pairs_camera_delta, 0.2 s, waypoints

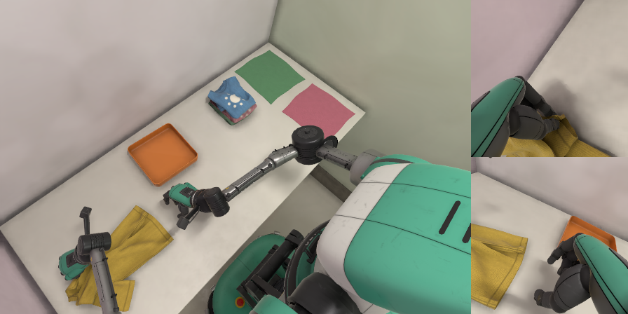R -201 168 903, -35 57 74, -70 -68 20, 29, tips 15 16 124, 15 78 125, 7 43 74, -10 40 66, -22 39 60. L -476 328 872, -5 44 89, 93 -31 20, 0, tips 15 -38 125, 17 -52 126, 7 -45 63, -10 -43 56, -22 -42 51. Base. Camera 992, 10 -46 -88

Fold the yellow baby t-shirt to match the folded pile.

R: thumb thumb_x=+0 thumb_y=+0 thumb_z=+0 index index_x=+0 index_y=+0 index_z=+0 middle middle_x=+0 middle_y=+0 middle_z=+0 ring ring_x=+0 ring_y=+0 ring_z=+0 little little_x=+0 little_y=+0 little_z=+0 | L: position x=-3 y=-8 z=-8 rotation rx=+0.0 ry=+0.0 rz=+0.1 thumb thumb_x=+5 thumb_y=-35 thumb_z=-18 index index_x=+7 index_y=+33 index_z=-18 middle middle_x=+0 middle_y=+0 middle_z=+0 ring ring_x=+0 ring_y=+0 ring_z=+0 little little_x=+0 little_y=+0 little_z=+0 | base forward=+0 left=+0 turn_left=+0.0
